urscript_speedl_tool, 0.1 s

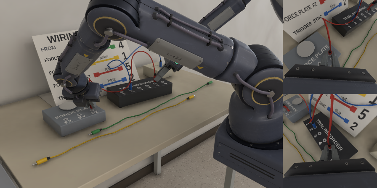R 63 408 1098, -65 76 -1, -2 0 100, 10. L -178 416 865, 10 76 64, 99 0 -16, 11. Base. Camera 488, 0 40 92, 100 1 0

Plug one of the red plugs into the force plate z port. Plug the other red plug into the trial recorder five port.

speedl(in_tool([-0.026, -0.009, 0.030, 0.00, 0.00, 0.00]), a=5) # right
rq_move(255) # right
speedl(in_tool([-0.026, 0.000, 0.031, 0.00, 0.00, 0.00]), a=5) # left
rq_move(255) # left
set_base([0.000, 0.000, 0.00])
